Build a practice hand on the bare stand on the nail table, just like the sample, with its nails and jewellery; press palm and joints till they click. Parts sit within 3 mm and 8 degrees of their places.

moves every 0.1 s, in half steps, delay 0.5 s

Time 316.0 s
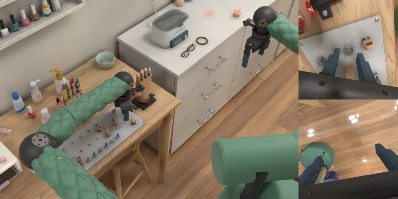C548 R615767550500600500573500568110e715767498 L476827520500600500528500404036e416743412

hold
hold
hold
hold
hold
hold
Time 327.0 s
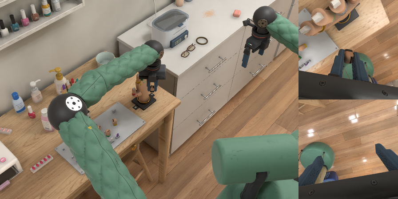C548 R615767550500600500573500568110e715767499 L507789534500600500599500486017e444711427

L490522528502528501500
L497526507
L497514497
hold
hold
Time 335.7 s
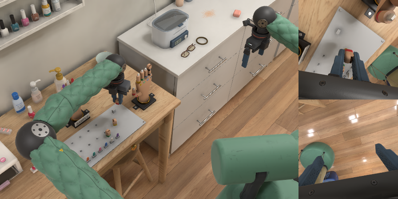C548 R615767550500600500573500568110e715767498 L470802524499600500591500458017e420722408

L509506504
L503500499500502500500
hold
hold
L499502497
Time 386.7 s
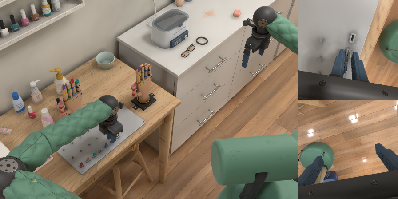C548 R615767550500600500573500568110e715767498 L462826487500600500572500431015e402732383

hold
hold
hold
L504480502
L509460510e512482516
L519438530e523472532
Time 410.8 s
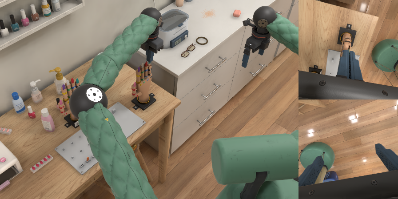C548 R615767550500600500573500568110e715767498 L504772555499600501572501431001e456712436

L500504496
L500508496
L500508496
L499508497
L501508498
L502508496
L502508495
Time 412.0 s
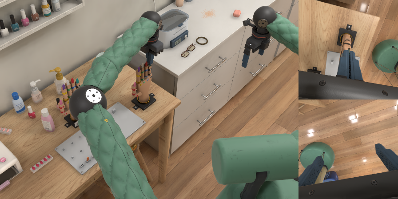C548 R615767550500600500573500568110e715767499 L504776555499600501572501431001e455715436

L499498497500500500517
hold
hold
hold
hold
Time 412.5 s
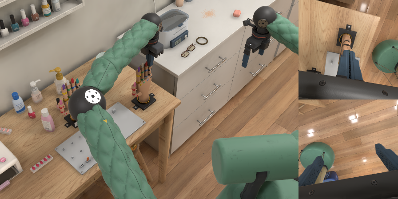C548 R615767550500600500573500568110e715767499 L504777554499600501572501431001e454715436

hold
L500488496
L499472497e519498511
L501450494502496501540e521484507
L504424486504490502540e519470497
L505420474505476502540e511460485
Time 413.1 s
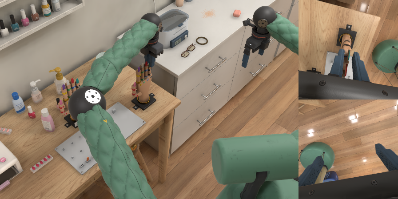C548 R615767550500600500573500568110e715767499 L504777554499600501572501431018e454715437

L505440459510454502540e497454472
L507468449514440502540e488452462
L508484442517436501532e485454459
L510492443518436499500e489454460
L510494443517436496500e493454462
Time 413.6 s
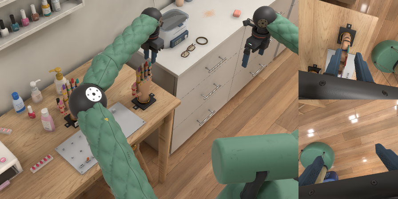C548 R615767550500600500573500568110e715767499 L504766553498600502576503435050e455707433

L510496443517436496500e497454462
L510496443518436495500e502456461
L508496447518442493500e505458463
L506500450517448492500e507464468
L505506463514460493500
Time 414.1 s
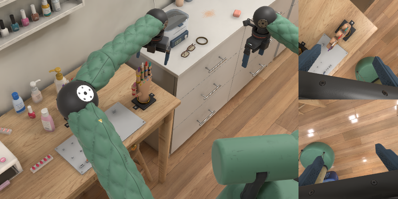C548 R615766550500600500573500568110e715767499 L506760540493599514598509485110e450691419

L503514477508476497500
L502516490503490499500
L501510494
hold
L500496496
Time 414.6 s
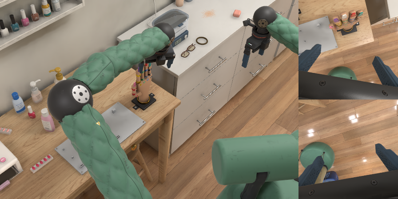C548 R615767550500600500573500568110e715767499 L508760527488596525593502538110e450678406

hold
hold
hold
hold
hold
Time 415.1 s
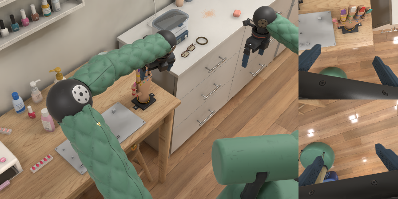C548 R615767550500600500573500568110e715767499 L509763525487596526590500545110e450678406

hold
hold
hold
hold
hold
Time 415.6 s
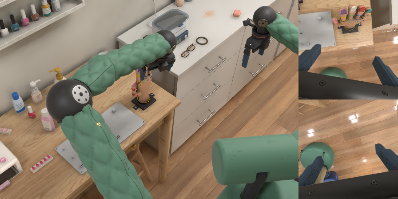C548 R615767550500600500573500568110e715767499 L509763525487596526590500544110e450678406

hold
hold
hold
hold
hold
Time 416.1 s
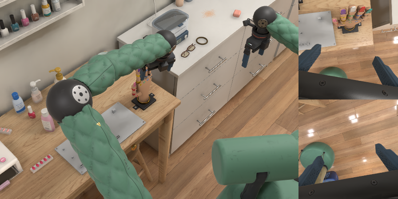C548 R615767550500600500573500568110e715767499 L509763525487596526590500544110e450678406

done
